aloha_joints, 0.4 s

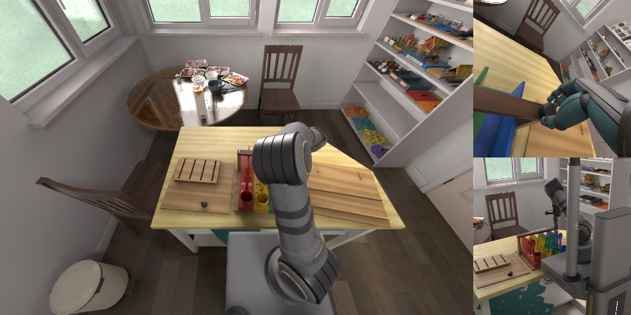R joints -41 34 -65 116 -121 -20 152, 500 -140 171, 0 1 -100, 84 -55 0, 24, tips 8 24 105, 17 64 106, 3 57 108. Torso joints 585. Base. Head 0 52. Camera 14 159 751, 62 0 -78, 0 -100 0
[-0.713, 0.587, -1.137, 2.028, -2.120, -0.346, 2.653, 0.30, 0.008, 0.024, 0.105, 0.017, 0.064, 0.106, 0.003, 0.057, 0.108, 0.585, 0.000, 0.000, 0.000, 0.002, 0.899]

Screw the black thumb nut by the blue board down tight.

[-0.715, 0.595, -1.140, 2.021, -2.121, -0.350, 2.663, 0.58, 0.008, 0.006, 0.103, 0.017, 0.063, 0.106, 0.003, 0.070, 0.108, 0.585, 0.000, 0.000, 0.000, 0.001, 0.899]
